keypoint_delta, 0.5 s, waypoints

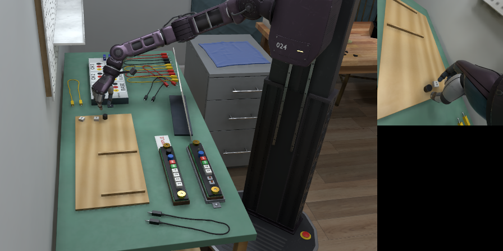R -257 831 1394, 0 100 0, -55 0 -83, 17, tips 13 19 104, 13 60 105, 5 37 63, -8 34 56, -18 33 50. Base. Camera 896, 4 54 84, 100 -7 0

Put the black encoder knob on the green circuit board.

R500540497499500496505500503t500500501i500500500m500499500l500500500
